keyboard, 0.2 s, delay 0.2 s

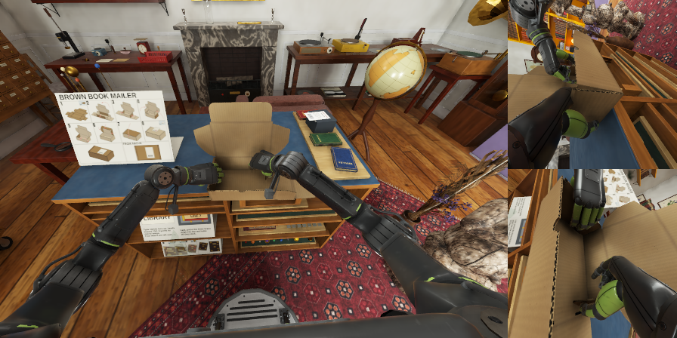R 28 506 460, 8 89 44, -85 -17 50, 35, tips 14 11 125, 15 80 125, 6 43 74, -10 41 65, -21 39 59. L -162 530 436, 4 79 61, -99 11 -7, 5, tips 13 -40 124, 20 -58 123, 4 -61 123, -12 -62 122, -27 -64 109. Base. Head -4 47. Camera 1392, 0 73 68, 100 0 0

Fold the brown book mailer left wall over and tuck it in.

R> a7 r22 s17 e1 j3 x1 L> x4
